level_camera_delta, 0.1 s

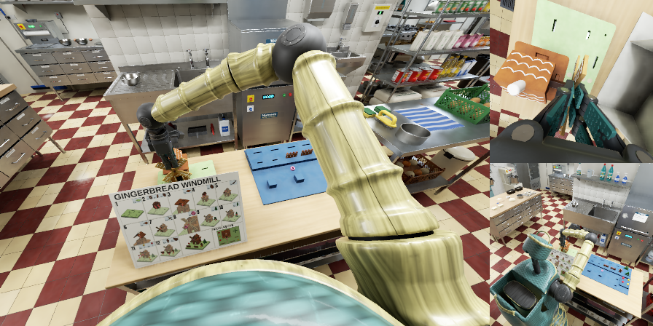R -316 534 525, -1 100 0, 31 0 -95, 4. Base. Head -8 45. Camera 1565, 0 71 70, 100 0 0

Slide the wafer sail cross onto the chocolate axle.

R497501506500500500496 E500500
